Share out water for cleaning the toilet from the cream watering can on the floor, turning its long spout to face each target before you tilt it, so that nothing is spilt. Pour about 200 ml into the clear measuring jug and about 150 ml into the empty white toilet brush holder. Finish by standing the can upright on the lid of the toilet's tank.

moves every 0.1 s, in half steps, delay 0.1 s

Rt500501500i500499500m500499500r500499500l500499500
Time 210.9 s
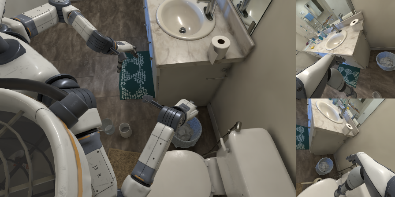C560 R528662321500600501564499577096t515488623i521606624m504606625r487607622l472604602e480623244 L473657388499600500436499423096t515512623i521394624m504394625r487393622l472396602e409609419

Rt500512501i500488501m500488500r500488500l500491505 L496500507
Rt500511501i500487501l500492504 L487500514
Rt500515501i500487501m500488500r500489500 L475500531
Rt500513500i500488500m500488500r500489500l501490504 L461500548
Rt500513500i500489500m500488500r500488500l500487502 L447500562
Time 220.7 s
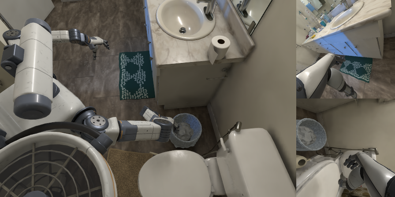C560 R529760338526576440591500540046t515516625i521577625m504577625r488578622l473580609e511675311 L421704450499600500436500423096t515512623i521394624m504394625r487393622l472396602e341643412

R500538500e500538500 L500538500e500538500
R500538500e500538500 L500538500e500538500
R500540500e499540502 L500540500e500540500
R500538500e500538500 L502538501e500538500
R500538500e500538500 L500538500e500538500
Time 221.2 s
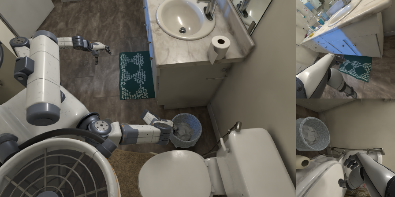C560 R529771338526576440591500540046t515516625i521577625m504577625r488578622l473580609e511685311 L421715450499600500436500423096t515512623i521394624m504394625r487393622l472396602e341653412

R500538500e500538500 L500538500e498538499
R500538500e500538500 L500538500e498538499
R500536500e500538500 L500536500e498538499
R500536500e500536500 L500536500e498536499
R500536500e500536500 L500536500e498536499
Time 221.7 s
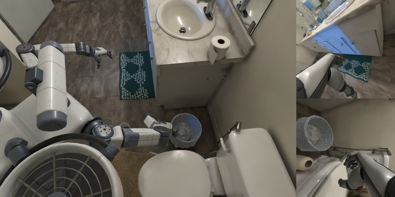C560 R529781338526576440591500540046t515516625i521577625m504577625r488578622l473580609e511696311 L421726450500600500436500423096t515512623i521394624m504394625r487393622l472396602e342664412

R500534500e502536501 L500534500e498536499
R500540500e500540500 L500540500e500538500
R501538498e500540500 L500540500e498538499
R500538500e500538500 L500538500e498538499
R500538500e499538502 L500538500e498538499
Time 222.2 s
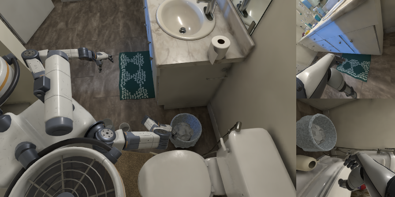C560 R529792337526576440591501540046t515516625i521577625m504577625r488578622l473580609e511706311 L421736450499600500436500423096t515512623i521394624m504394625r487393622l472396602e342674412

R500538500e499540502 L500538500e498538499
R500538500e500540500 L500538500e500538500
R500540500e500540500 L500540500e498540499
R500538500e500540500 L500538500e498538499
R500538500e500540500 L500538500e498538499
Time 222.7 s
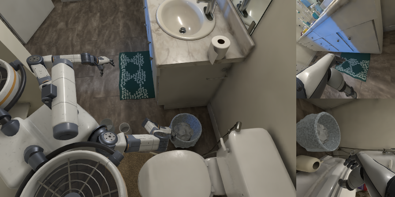C560 R529802337526576440591500540046t515516625i521577625m504577625r488578622l473580609e511717311 L421747450499600500436500423096t515512623i521394624m504394625r487393622l472396602e341685412

R500536500e502538501 L500536500e498538499
R500532500e504536499 L500532500e498540499
R500524500e505530497 L500524500e498534499
R500518500e501520498 L500518500e498522499
R500512500e498514499 L500512500e498512499
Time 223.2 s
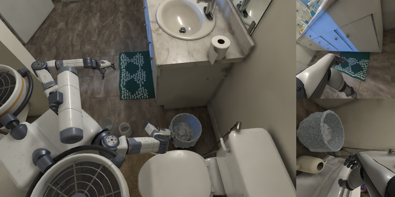C560 R529811338526576440591500541046t515516625i521577625m504577625r488578622l473580609e512727311 L421756450499600500436500423096t515512623i521394624m504394625r487393622l472396602e341695412

Re499506502
hold
hold
hold
hold
R500508500 L500508500
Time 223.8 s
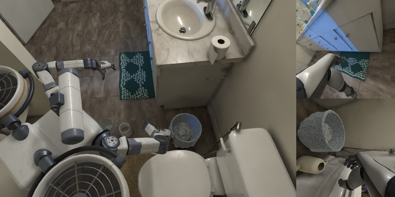C560 R529813338526576440591500540046t515516625i521577625m504577625r488578622l473580609e512728311 L421757450499600500436500423096t515512623i521394624m504394625r487393622l472396602e341697411

R500518500e500518500 L500520500e500516500
R500532500e501534498 L500532500e498532499
R500542500e500544500 L500542500e498542499
R500550500e497548503 L500550500e500544500
R500554500e495550503 L502554501e500546500
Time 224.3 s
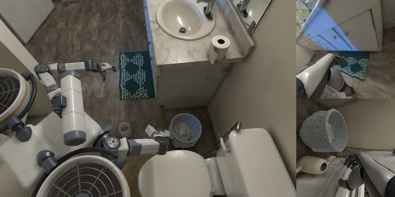C560 R529819338526576440591500540046t515516625i521577625m504577625r488578622l473580609e511734311 L421763450499600500436500423096t515512623i521394624m504394625r487393622l472396602e341703412

R500548500e497546501 L500548500e500544500
R500542500e499542502 L500542500e498542499
R500540500e500540500 L500540500e498540499
R500540500e500540500 L500540500e500538500
R500540500e500540500 L500538500e498540499
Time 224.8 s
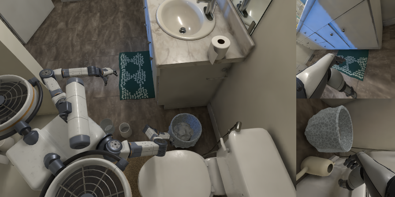C560 R529832338526576440591500540046t515516625i521577625m504577625r488578622l473580609e511747311 L421777450499600500436500423096t515512623i521394624m504394625r487393622l472396602e341715412

R500538500e500540500 L500538500e498540499
R500538500e500540500 L500540500e498540499
R500538500e500540500 L500538500e500538500
R500538500e500540500 L500540500e498538499
R500536500e502538501 L500536500e498538499
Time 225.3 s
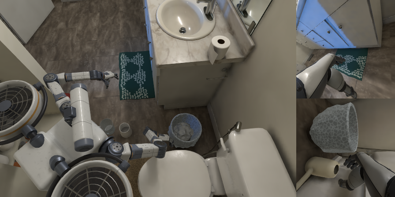C560 R529842338526576440591500540046t515516625i521577625m504577625r488578622l473580609e511757311 L421786450499600500436500423096t515512623i521394624m504394625r487393622l472396602e341726412

R500528500e505534497 L500528500e496538499
R500514500e505520497 L500514500e496524499
hold
hold
hold
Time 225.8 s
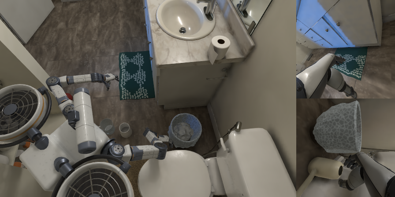C560 R529849338526576440591500541046t515516625i521577625m504577625r488578622l473580609e512764311 L421793450500600500436500423096t515512623i521394624m504394625r487393622l472396602e341733411

hold
R503502499
R510506495500498500500
R518510489
R529516484
R537520483501498498500
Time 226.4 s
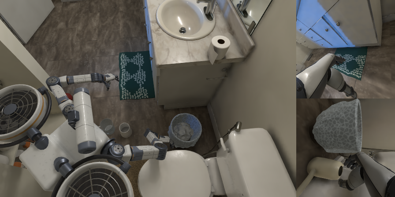C560 R531850336527576440591500541046t515516625i521577625m504577625r488578622l473580609e512764310 L421793450499600500436500423096t515512623i521394624m504394625r487393622l472396602e341733412

R541522480501496498500
R541522478
R542522481500498500500
R542522483500498500500
R542522487500498500500
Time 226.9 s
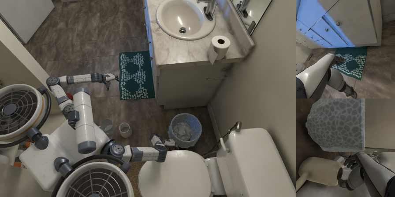C560 R542856331528575441590500543046t515516625i521577625m504577625r488578622l473580609e512765307 L421793450499600500436500423096t515512623i521394624m504394625r487393622l472396602e341733412

R542522493
R537524496
R530526493e487514514
R518526489e487514513
R511522487
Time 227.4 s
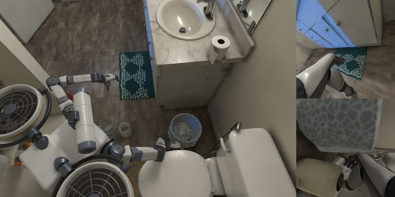C560 R552862329529575441590500544046t515516625i521577625m504577625r488578622l473580609e509769309 L421793450499600500436500423096t515512623i521394624m504394625r487393622l472396602e341733412

R506522487
R506520487500498500500
R506518489
R504516489
R502510494
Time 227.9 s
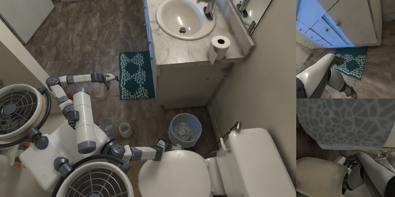C560 R555868325529575441590500544046t515516625i521577625m504577625r488578622l473580609e506772310 L421793450499600500436500423096t515512623i521394624m504394625r487393622l472396602e341733412

hold
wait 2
Rt500505500i500496501m500496501r500495500l500494500
hold
Rt500505500i500495500m500495500r500495500l500494500
Rt500505500i500493500m500494500r500495500l500494500
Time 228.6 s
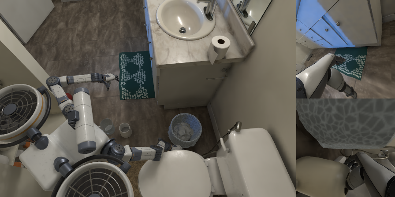C560 R555869324529575441590500544040t515519625i521575626m504575626r488575622l473575609e505773310 L421793450499600500436500423096t515512623i521394624m504394625r487393622l472396602e341733412

Rt500504500i500493500m500494500r500495500l500494500
Rt500505500i500494500m500495500r500495500l500495500
Rt500505500i500498500m500499500r500494500l500495500
Rt500505499i500499499r500494500l500495500
Rt500505499r500494500
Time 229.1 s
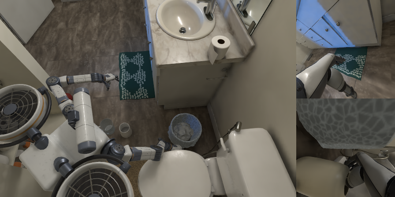C560 R555869325529575441590500544027t515526625i521568626m504568626r488567622l472568609e505773310 L421793450499600500436500423096t515512623i521394624m504394625r487393622l472396602e341733412

Rt500505500r500494500l500496500
Rr500494499l500496500
Rr500493499l500496500
Rt499504500r500494499l500496500
Rt499505500r500495500l500496500
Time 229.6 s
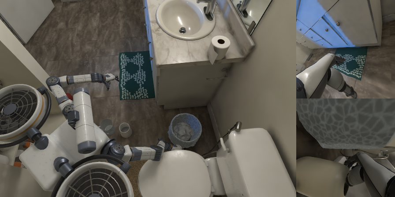C560 R555869325529575441590500544021t516532625i521568625m504569626r487560622l472561609e505773310 L421793450499600500436500423096t515512623i521394624m504394625r487393622l472396602e341733412

Rr500495500l500496500
Rt500505500r500495500l500496500
Rt500505500l500496500
Rt500505500i500500501
Rt500502500i500499500m500499500r500504500l500501501
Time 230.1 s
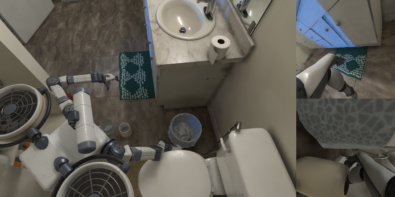C560 R555869324529575441590500544015t515539625i521568625m504569626r487552622l472555609e505773310 L421793450499600500436500423096t515512623i521394624m504394625r487393622l472396602e341733412

Rt502514494i500491498m500495498r500511500l501511500
Rt504528485i499483494m500490496
Rt504527485i499482494m500490496r501507500
Rt502516492i499484495r501501500
Rt499514492i500479492m500495498r500501501
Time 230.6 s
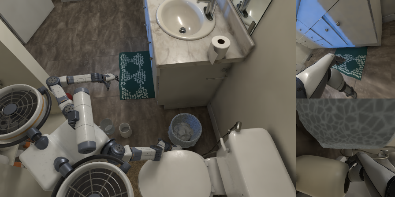C560 R555869324529575441590500544000t518552619i520567625m504563623r487561621l473564609e505773310 L421793450499600500436500423096t515512623i521394624m504394625r487393622l472396602e341733412

Rt500517490i500477492m500493498r500497499
Rt498511494i500481493m500496499r500499500
Rt498513493i500480493m500496499r500500499
Rt499517490i500479492m500495498r500501500
Rt499520488i500476491m500494498
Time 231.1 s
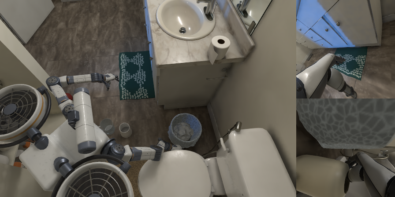C560 R555869325530575441590500544000t518552620i520566625m504562623r488560621l473565609e505774310 L421793450499600500436500423096t515512623i521394624m504394625r487393622l472396602e341733412

R494498500r500497499
R484492505i500476490
R468486512t498521488l500499500
R454478518
R443476525i502474489r500499500
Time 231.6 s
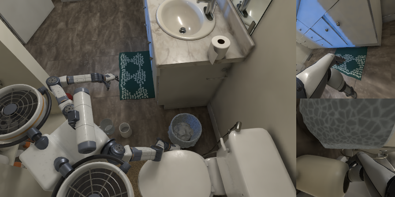C560 R551868325530575441590500545000t518552620i518566625m504560623r488558620l473564609e506773309 L421793450499600500436500423096t515512623i521394624m504394625r487393622l472396602e341733412

R435478531e505492510
R432482532t497520488e500498519
R430486533e493504521
R433488534499508502500t495521488i498476490e485510525
R434492539501516503500e479516537
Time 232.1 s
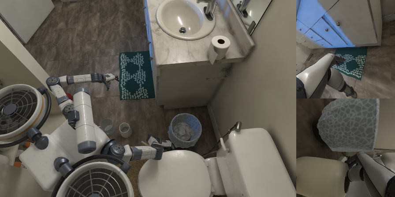C560 R533864333530575441590499545000t519551620i522565625m504560623r488557620l473564609e506772312 L421793450499600500436500423096t515512623i521394624m504394625r487393622l472396602e341733412

R437494542501524503500
R442496546499528502500t495520488i500475489
R440496547499532502500
R440496545499532502500
R448498541499528502500i503473488
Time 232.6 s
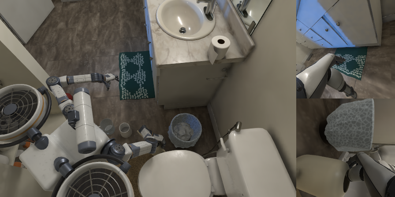C560 R516863344516575436597499523000t517552620i516565625m504558623r488557620l473564609e496777323 L421793450499600500436500423096t515512623i521394624m504394625r487393622l472396602e341733412

R454504535501524503500t495519489
R468512525501516503500i501474488
R482518515501508503500t490523486i492480492m500497499
R496520505t490526485i489485494m500499500
R501520504t492526484i491483493
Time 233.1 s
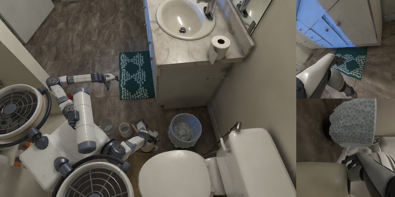C560 R504866352503575434600500504000t519548622i530561624m504558622r488557620l473564609e483781334 L421793450499600500436500423096t515512623i521394624m504394625r487393622l472396602e341733412

R499514502t496523486i496478490
Rt497521487i498476489m501497499
hold
hold
hold
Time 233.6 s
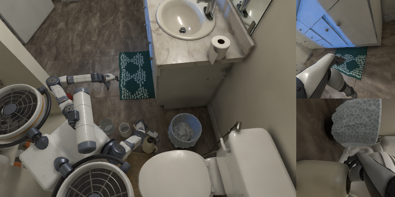C560 R504869352503575434600500504000t515550621i524564624m505559623r488557620l473564609e478782335 L421793450499600500436500423096t515512623i521394624m504394625r487393622l472396602e341733412

hold
R501500504
Ri496478490m500499499
hold
hold
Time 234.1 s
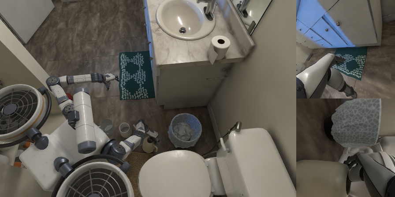C560 R505869352503575434600500504000t516550621i523563624m505558623r488557620l473564609e477782336 L421793450499600500436500423096t515512623i521394624m504394625r487393622l472396602e341733412

R502498501i499476490m500497499r500499500l500499500
hold
hold
Rm500498499r500501501
hold
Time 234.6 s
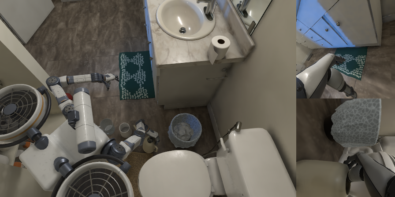C560 R505869352503575434600499504000t516549621i525563624m505559623r488556620l473563609e477782336 L421793450499600500436500423096t515512623i521394624m504394625r487393622l472396602e341733412

hold
Rt497522488r500502501
hold
hold
R499504502499500502500t498517491i496482493m500499500
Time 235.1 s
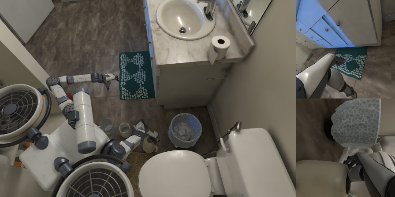C560 R505869352503575434600499504000t516549621i525563624m505559623r488558621l473563609e477782336 L421793450499600500436500423096t515512623i521394624m504394625r487393622l472396602e341733412

Rt499506497i498494498
Rt500499500i500501500m500501500l500501500
Rt500497500i502503500m500503500r500503500l500504500
R501502498501500503500t500495500i502505500m500505500r500505500l500506500
Rt500473501i501518500m500517501r500512500l500513501
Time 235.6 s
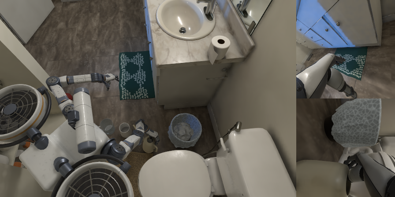C560 R504869352503575434600499504001t515547622i524566624m505560623r488559621l473564609e476782337 L421793450499600500436500423096t515512623i521394624m504394625r487393622l472396602e341733412

Rt500465501i498517501m500516502r500511500l500513500
Rt501465500i497509501m500511502r500514500l500510500
Rt501475499i496498501
Rm500501500
Rt500504501
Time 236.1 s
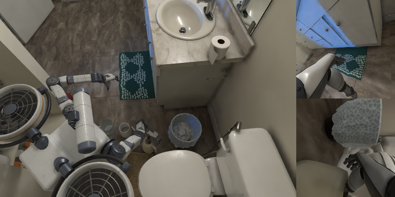C560 R505869352503576435600500504056t515507623i523581625m504577625r487576621l473579609e477782336 L421793450499600500436500423096t515512623i521394624m504394625r487393622l472396602e341733412

Rt500513502
Rt500515501
Rt500511500
Rt500508500
hold
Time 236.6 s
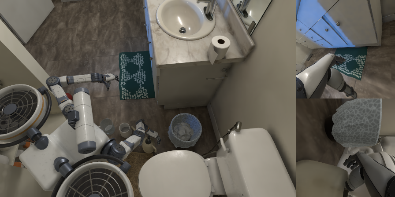C560 R504869352503576435600500504046t515516624i521578626m504577625r487578621l473579609e477782336 L421793450499600500436500423096t515512623i521394624m504394625r487393622l472396602e341733412

Rt501503500
Rt501501500
Rt501500500
Rt501499500
Rt501498500
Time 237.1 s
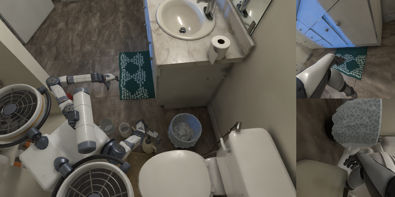C560 R504869352503576435600500504042t514520624i521578626m504577625r487578621l473579609e477782336 L421793450499600500436500423096t515512623i521394624m504394625r487393622l472396602e341733412

hold
Rt502498500
Rt502498501
R498498499
Rt501498501
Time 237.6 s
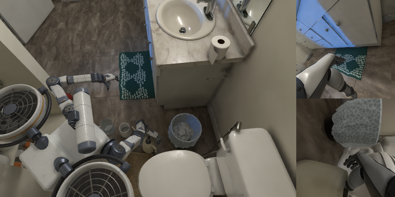C560 R505869352503576435600500504045t515517624i521578626m504577625r487578621l473579609e477782336 L421793450499600500436500423096t515512623i521394624m504394625r487393622l472396602e341733412

hold
R500500500
hold
R499494504t500501499
R494484511
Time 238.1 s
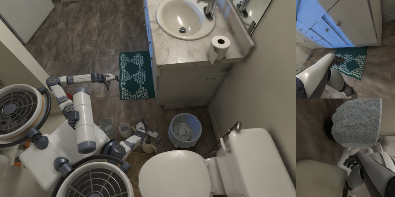C560 R504869352503576435600500504047t516515625i521578626m504577625r487578621l473579609e477782336 L421793450499600500436500423096t515512623i521394624m504394625r487393622l472396602e341733412

R489470520502498501500t499501499
R484452528504496501500t499500500e542476500
R486444529509490503500
R492450518518482504500
R497460508523478506500
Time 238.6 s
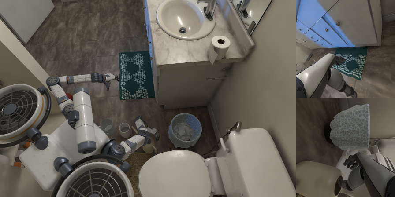C560 R501859358505578438600501509046t515516624i521578626m504577625r487578621l473579609e487778335 L421793450499600500436500423096t515512623i521394624m504394625r487393622l472396602e341733412

R499462504525476508500
R498462506525476508500
R496460507525476508500
R496462507525476508500
R498464506525476506500
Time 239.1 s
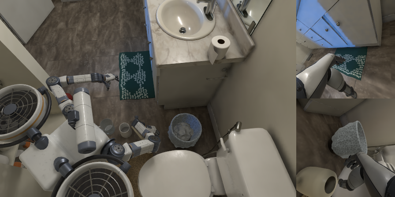C560 R501849361511591460595502531046t515516624i521578626m504577625r487578621l473579609e503770322 L421793450499600500436500423096t515512623i521394624m504394625r487393622l472396602e341733412

R499472504520480505500
R497480503513488504500e520480479
R497488501507494504500
hold
R502500501500498500500
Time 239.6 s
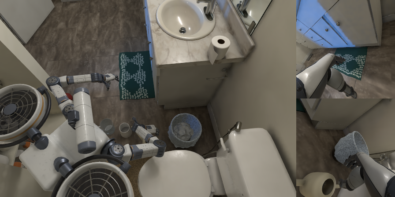C560 R500842363512597477589500545046t515516624i521578626m504577625r487578621l473579609e510765315 L421793450499600500436500423096t515512623i521394624m504394625r487393622l472396602e341733412

R500500500
hold
hold
R499502497497500501500
R497506495494496504500
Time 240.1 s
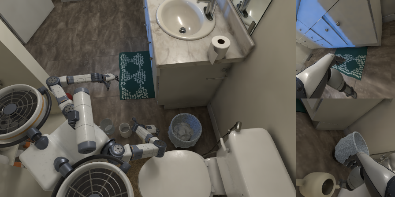C560 R500842363512597477589500546046t515516624i521578626m504577625r487578621l473579609e510764314 L421793450499600500436500423096t515512623i521394624m504394625r487393622l472396602e341733412

R495508490489492507500
R492512485484488509500
R489514482481482513500e501502492
R486514478478480516500e502502488
R484516473477476518500e502500488
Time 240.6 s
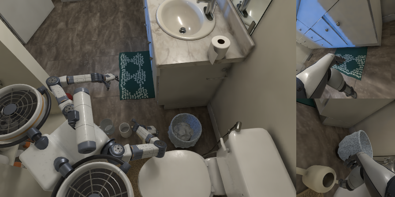C560 R498844359507594467583512554046t515516624i521578626m504577625r487578621l473579609e511764313 L421793450499600500436500423096t515512623i521394624m504394625r487393622l472396602e341733412

R482516473476472521500e504498489
R480516472475470525500e504498487
R478514471476466528500e504498487
R476512471479462531500e503498484
R473510474480460533500e504498482
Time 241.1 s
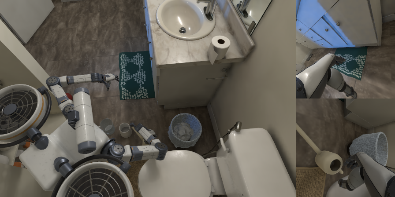C560 R494848352501586449564539566046t515516624i521578626m504577625r487578621l473579609e512764310 L421793450499600500436500423096t515512623i521394624m504394625r487393622l472396602e341733412

R474506476484458535500e504498482
R475504481490458537500e505496480
R476502483496458537500e505496480
R477500488502456537500e505496480
R477498494507456534500e505496480
